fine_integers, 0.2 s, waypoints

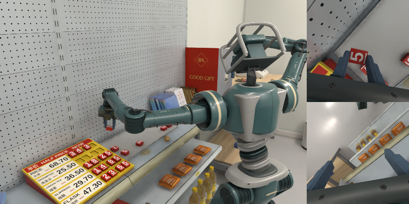R 347 -231 1262, 0 0 -100, 0 100 0, 110. L 444 575 1046, 31 1 -95, -46 -87 -16, 35. Base. Camera -777 798 1561, 89 -35 -30, -38 -92 -4
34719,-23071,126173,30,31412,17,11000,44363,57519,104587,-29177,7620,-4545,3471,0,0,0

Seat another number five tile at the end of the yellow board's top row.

34758,-23074,126255,28,31408,4,11000,36321,69491,105087,-26165,14774,-4888,2473,-6,-5,-1
